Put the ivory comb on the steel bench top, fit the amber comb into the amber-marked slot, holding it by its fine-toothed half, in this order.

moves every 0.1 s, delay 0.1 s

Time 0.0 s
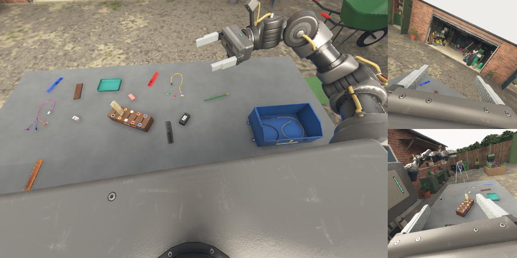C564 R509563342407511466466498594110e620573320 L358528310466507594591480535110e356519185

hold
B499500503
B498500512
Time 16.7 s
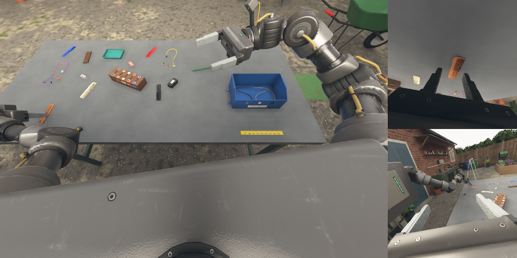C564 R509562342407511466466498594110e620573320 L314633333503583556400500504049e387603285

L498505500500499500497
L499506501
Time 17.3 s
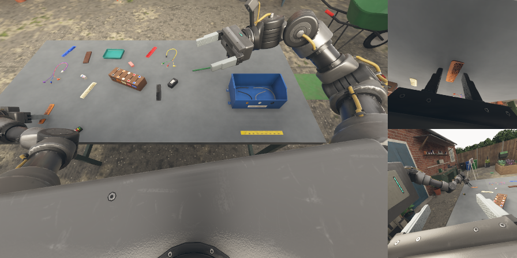C564 R509562342407511466466498594110e620573320 L313637333502583556400500503046e387604285

L499506500
L500506500
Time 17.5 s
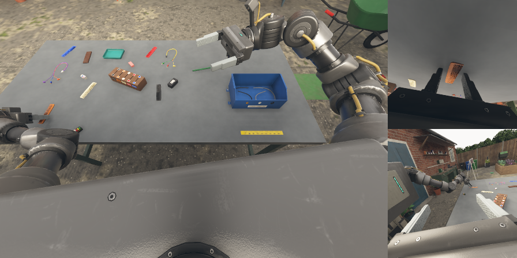C564 R509562342407511466466498594110e620573320 L313638333502583556400500503046e386604284

L500505500
L500500500
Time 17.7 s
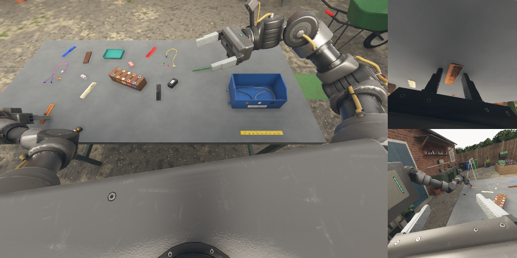C564 R509562342407511466466498594110e619573320 L312639333501582557400500503046e386604284

hold
L500500500
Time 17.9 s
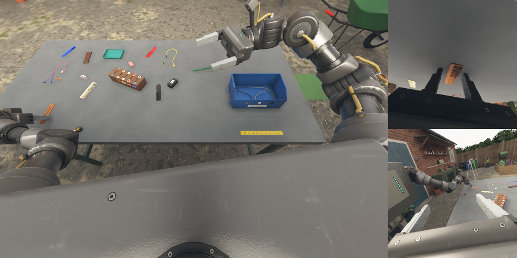C564 R509563342407511466466498594110e619573320 L312638333502582557400500503046e386604284

hold
hold
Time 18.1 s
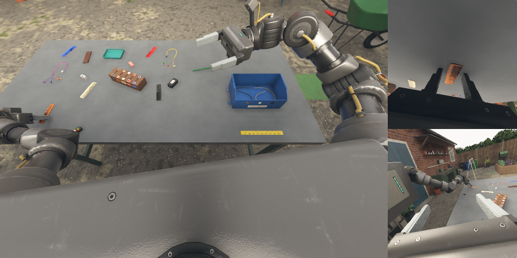C564 R509563342407511466466498594110e620573320 L313638333502582557400500503046e387604284

hold
L500500500500500500460
